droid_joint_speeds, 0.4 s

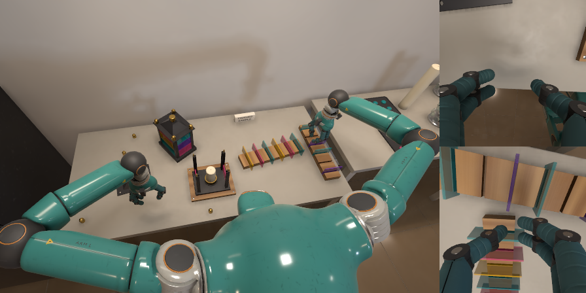R joints 67 86 -66 92 -84 77 13, 455 -439 107, 3 4 -100, -99 -15 -3, 12, tips 0 -15 145, 12 14 146, -12 14 146. L joints 79 91 -77 129 -87 76 -40, 340 312 123, 0 1 -100, -9 -100 -1, 46, tips 0 32 145, 12 -31 147, -12 -31 147. Torso joints 484. Base. Camera -83 189 953, 57 -19 -80, -27 -96 3

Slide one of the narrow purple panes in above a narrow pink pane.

[-0.07, -0.06, -0.03, -0.41, 0.00, 0.00, 0.12, 0.90, 0.000, 0.000, 0.000, 0.000, 0.000, 0.000, 0.000, 0.000, 0.000, 0.00, 0.00, 0.00, 0.00, 0.00, 0.00, 0.00, 0.64, 0.000, 0.000, 0.000, 0.000, 0.000, 0.000, 0.000, 0.000, 0.000, 0.000, 0.000, 0.000, 0.000]
